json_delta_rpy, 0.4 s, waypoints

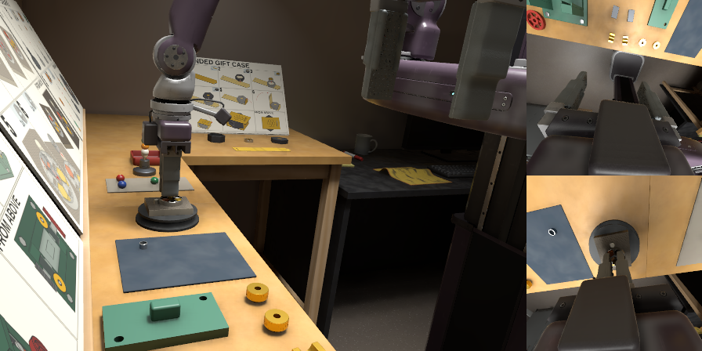R 470 -230 62, 0 0 -100, 1 -100 0, 11. L 357 210 287, 0 0 -100, 0 -100 0, 94. Base. Camera 600 475 304, -39 -88 -28, -92 37 10

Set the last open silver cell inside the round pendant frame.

{"right": {"position": {"x": 0.3, "y": 0.8, "z": -5.2}, "grip": 0.08}, "left": {"rotation": {"roll": 0.0, "pitch": 0.1, "yaw": 0.0}}, "base": {"forward": 0.2, "left": 0.1, "turn_left": 0.0}}
